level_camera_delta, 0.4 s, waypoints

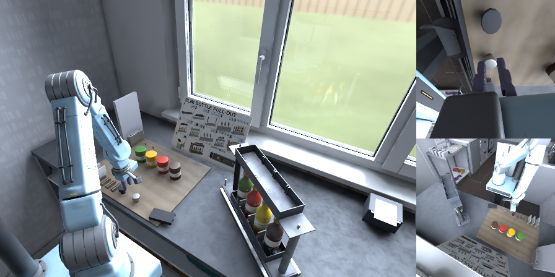R -344 791 742, 0 100 0, 37 0 93, 19. Base. Camera 886, 1 58 81, 100 -1 0

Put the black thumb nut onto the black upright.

R458524514500492500500 B500500500
